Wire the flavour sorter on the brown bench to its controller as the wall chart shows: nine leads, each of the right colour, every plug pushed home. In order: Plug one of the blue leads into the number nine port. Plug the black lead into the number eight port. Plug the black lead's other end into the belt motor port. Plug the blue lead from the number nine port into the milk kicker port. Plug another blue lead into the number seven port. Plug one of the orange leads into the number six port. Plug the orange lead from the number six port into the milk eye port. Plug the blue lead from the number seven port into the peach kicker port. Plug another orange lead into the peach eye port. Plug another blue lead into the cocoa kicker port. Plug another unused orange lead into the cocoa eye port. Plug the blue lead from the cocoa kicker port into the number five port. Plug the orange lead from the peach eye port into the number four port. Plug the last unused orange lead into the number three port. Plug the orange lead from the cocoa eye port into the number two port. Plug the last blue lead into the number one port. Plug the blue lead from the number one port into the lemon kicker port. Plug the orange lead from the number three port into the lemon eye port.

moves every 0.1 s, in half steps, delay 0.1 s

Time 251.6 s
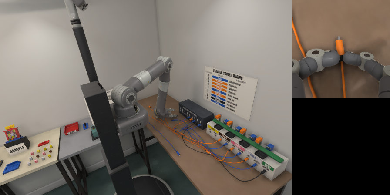C527 R513716569516567572598483494005t500485658i530603673m500513661r470613667e518572516

R503500503501494502500t500495500m500505500r500498501
R508502508499486502500t500495500i500506496m500505500r500500501
R508502508500484500500i500512492r500506496
Ri500514490r500507494
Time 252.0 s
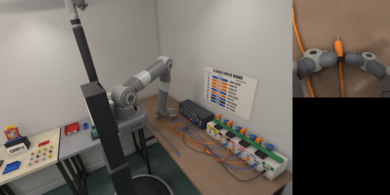C527 R513715570512567573599484499013t500481658i530607670m500517661r470614666e518571515

Ri500511491m500500499r500509493
Ri500507494r500509492
Rt500506500i500505495m500494499r500507493
Rt500505500m500495500r500504496
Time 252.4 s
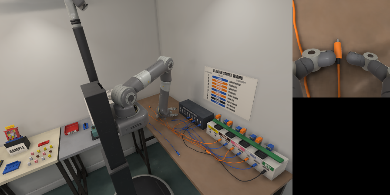C527 R513716571509567573599484503016t500479658i530621660m500518660r470621661e519571514

Rt500505500m500495500
Rt500504500m500495500
R500502500t500504500i500501500m500495500
Rt500499499m500499499
